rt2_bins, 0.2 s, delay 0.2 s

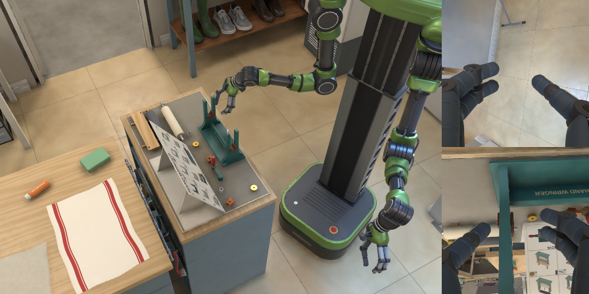R 378 -515 1006, 51 -12 -85, 27 96 2, 57, tips 0 -38 146, 12 36 147, -12 37 147. L 621 441 1060, 59 37 -72, -23 -78 -58, 38, tips 0 28 146, 12 -27 147, -12 -27 147. Base. Camera 1432 505 2571, -44 -43 -79, -68 73 -2

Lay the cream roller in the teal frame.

0 128 128 128 128 128 128 138 128 128 128 128 128 128 128 128 128 128 128 128 128 128 128 179 128 128 128 128 128 128 128 128 128 129 124 127
